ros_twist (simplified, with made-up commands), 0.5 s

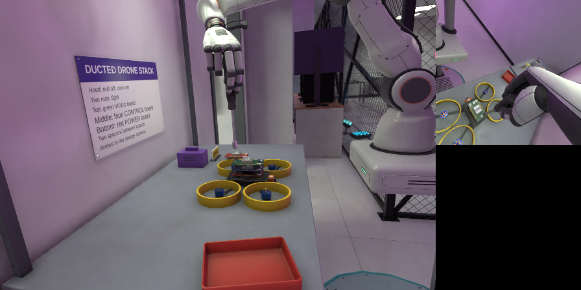R 573 77 1191, 1 -1 -100, -45 89 -1, 23, tips 22 43 176, 34 89 178, 9 87 178, -14 61 80, -31 60 72. Base. Camera 383 887 1215, 28 -93 -25, -96 -27 -8

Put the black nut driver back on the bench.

twist: {linear: {x: 0.013, y: 0.159, z: -0.004}, angular: {x: 0.00, y: -0.01, z: -0.04}}
gripper: {position: 0.009}
thumb: {thumb_x: 0.000, thumb_y: 0.000, thumb_z: 0.000}
index: {index_x: 0.000, index_y: 0.000, index_z: 0.000}
middle: {middle_x: 0.000, middle_y: 0.000, middle_z: 0.000}
ring: {ring_x: 0.000, ring_y: 0.000, ring_z: 0.000}
little: {little_x: 0.000, little_y: 0.000, little_z: 0.000}
cmd_vel: {linear: {x: 0.000, y: 0.000}, angular: {z: 0.000}}
